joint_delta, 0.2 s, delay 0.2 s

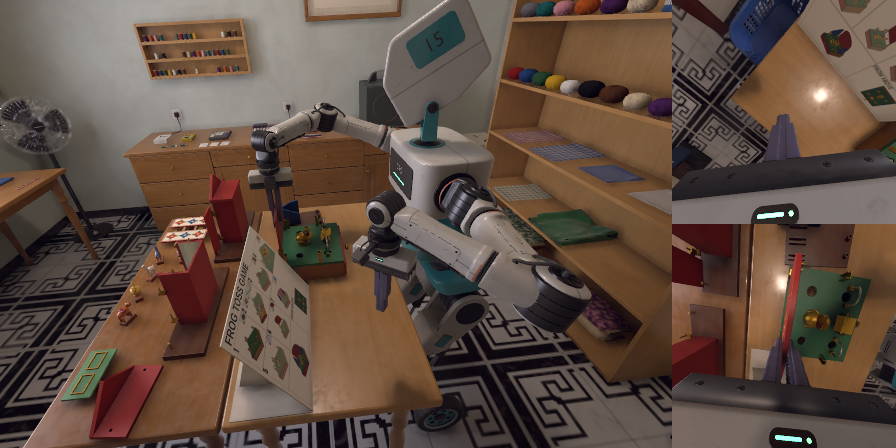R joints 112 15 -106 70 -67 89 -36, 535 -80 220, 0 0 -100, -100 5 0, 7. L joints 111 87 -92 135 -76 102 -81, 290 341 194, 0 0 -100, 76 -64 0, 0. Torso joints 326. Base. Camera 450 860 759, -10 -84 -53, -99 15 -5

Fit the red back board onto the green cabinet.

R492502497506494490503493 B500500500
